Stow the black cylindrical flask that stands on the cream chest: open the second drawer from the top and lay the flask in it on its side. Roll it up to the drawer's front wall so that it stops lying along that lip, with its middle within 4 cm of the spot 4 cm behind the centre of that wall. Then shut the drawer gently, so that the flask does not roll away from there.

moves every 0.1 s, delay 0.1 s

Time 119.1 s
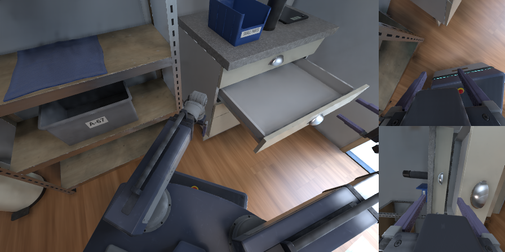C556 R658614351454503589501600498080e663611286 L509675359500600499591500458080e499611337

R500471500e500475500 L500468500e500475500
R500471500e500475500 L500468500e500475500
R499471500e500475500 L500467500e500475500
R499471500e500475500 L500467500e500475500
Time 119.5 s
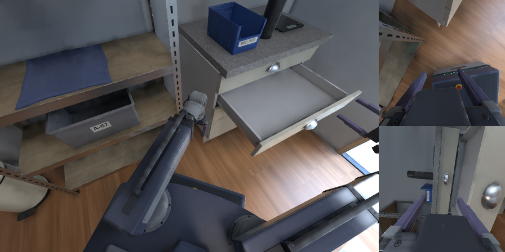C556 R658614350454503589501600498080e663611286 L509675359500600499591500458080e499611337

R499472500e500475500 L500468500e500475500
R500472501e500475500 L499468500e499475500
R500472501e500475500 L499468500e499475500
R500471500e500475500 L499468500e499475500
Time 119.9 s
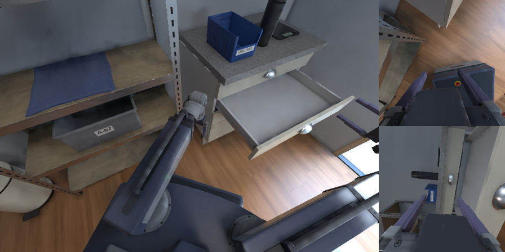C556 R658614351454503589501600498080e663611286 L509675359500600499591500458080e499611337

R499471500e499475500 L500468500e500475500
R499472500e499475500 L500468500e500475500
R499472500e500475500 L500469500e500475500
R500471500e500475500 L500468500e500475500
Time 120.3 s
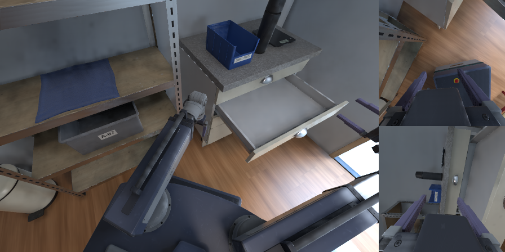C556 R658614351454503589501600498080e663611286 L509675359500600499591500458080e499611337

R500472500e500475500 L500468500e500475500
R500472500e500475500 L500468500e500475500
R499472500e500475500 L499468500e499475500
R499471500e500475500 L499468501e499475500
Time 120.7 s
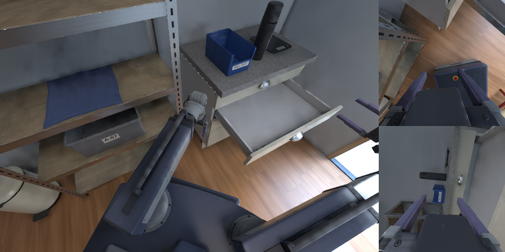C556 R658614351454503589501600497080e663611286 L509675359500600499591500458080e499611337

R499471500e500475500 L499468501e499475500
R500471500e500475500 L500468500e500475500
R500472500e500475500 L500468500e500475499
R500473500e500475500 L500469500e500475499
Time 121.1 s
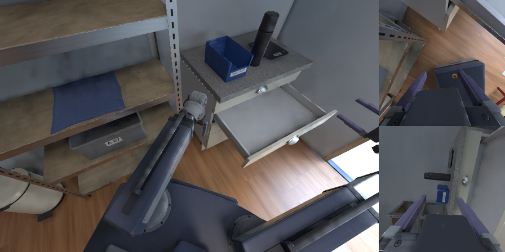C556 R658614350454503589501600498080e663611286 L509675359500600499591500458080e499611337

R499475500e499475500 L500471500e500475500
R499478501e499476500 L499475500e499476499
R499482501e499481500 L499480500e499481500
R499487500e500487500 L499487500e499487500
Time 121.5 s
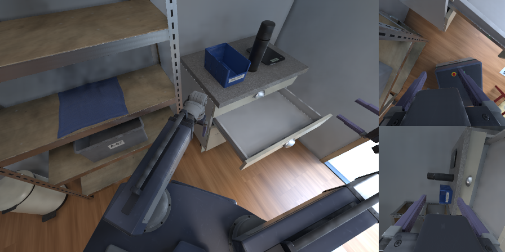C556 R658615351454504589502600496080e663611286 L509675359500600500591500458080e499611337

R500492500e500493500 L500493500e500493500
L500496500
hold
R499499500
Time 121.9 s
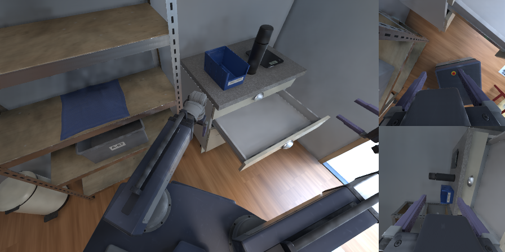C556 R658615351454504589502600496080e663612286 L509675359500600500591500458080e499612337

hold
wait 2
R498499504498500504500
R495498509496501509500
R492498516493501515500
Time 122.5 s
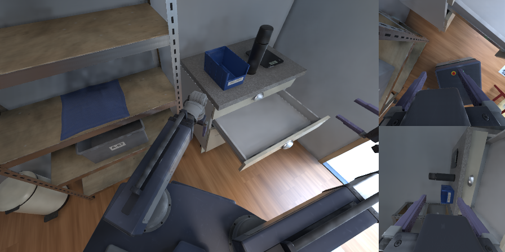C556 R657615352454504589497600494080e663612287 L509675359500600500591500458080e499612337

R490498521491501519500
R488498526489501524500
R486497530487502527500
R484497532487502528500
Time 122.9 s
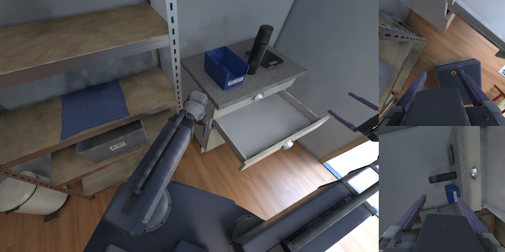C556 R653615361454503589467592480080e659612295 L509675359500600500591500458080e499612337

R482497534487501528500
R481497536487501529500
R480497538487501529500
R479497541487501528500
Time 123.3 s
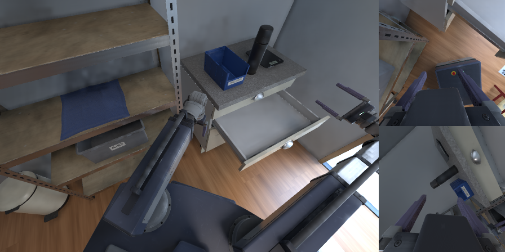C556 R646614375455502589436568466080e653612306 L509675359500600500591500458080e499612337

R477497544487501528500
R474497549486500528500
R471497553487500528500
R469497557488500526500
